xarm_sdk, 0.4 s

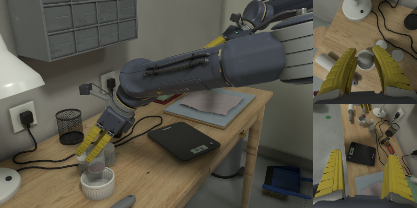R 502 -198 263, 67 42 -62, 61 -78 13, 110. L 881 87 130, 61 -8 -79, -13 -99 0, 43. Camera 720 745 537, -2 -92 -40, -100 3 -1
right.set_servo_cartesian([501.8, -198.2, 263.4, 168.3, -50.9, 47.1])
right.set_gripper_position(849)
left.set_servo_cartesian([881.3, 86.8, 129.7, 179.9, -37.7, -7.5])
left.set_gripper_position(330)

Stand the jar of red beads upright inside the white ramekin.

left.set_servo_cartesian([881.9, 88.5, 120.3, 180.0, -37.9, -8.2])
left.set_gripper_position(289)
